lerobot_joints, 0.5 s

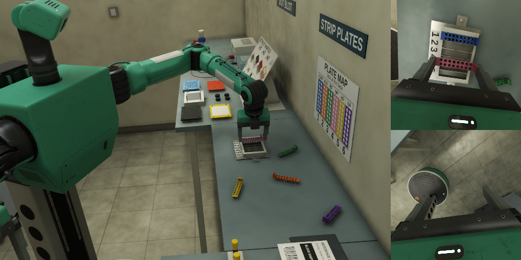R joints -32 85 61 127 -75 115 -143, 351 -467 250, 0 0 -100, 0 -100 0, 110. L joints 93 70 -101 107 82 -94 153, 509 458 59, -11 22 -97, 91 42 -1, 83. Torso joints 633. Base. Camera 855 -670 694, -41 79 -45, 90 42 -9
{"right_j1.pos": -31.9, "right_j2.pos": 85.5, "right_j3.pos": 61.0, "right_j4.pos": 126.8, "right_j5.pos": -74.9, "right_j6.pos": 115.3, "right_j7.pos": -143.2, "right_grip.pos": 100, "left_j1.pos": 92.9, "left_j2.pos": 69.8, "left_j3.pos": -101.3, "left_j4.pos": 107.2, "left_j5.pos": 82.2, "left_j6.pos": -94.4, "left_j7.pos": 152.7, "left_grip.pos": 76, "t1.pos": 633.0, "forward.pos": 0.0, "left.pos": 0.0, "turn_left.pos": 0.0}

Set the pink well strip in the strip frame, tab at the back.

{"right_j1.pos": -31.9, "right_j2.pos": 85.5, "right_j3.pos": 61.0, "right_j4.pos": 126.8, "right_j5.pos": -74.9, "right_j6.pos": 115.3, "right_j7.pos": -143.2, "right_grip.pos": 100, "left_j1.pos": 90.9, "left_j2.pos": 69.3, "left_j3.pos": -101.8, "left_j4.pos": 106.9, "left_j5.pos": 80.8, "left_j6.pos": -92.3, "left_j7.pos": 152.8, "left_grip.pos": 72, "t1.pos": 633.0, "forward.pos": 0.1, "left.pos": 0.0, "turn_left.pos": 0.0}
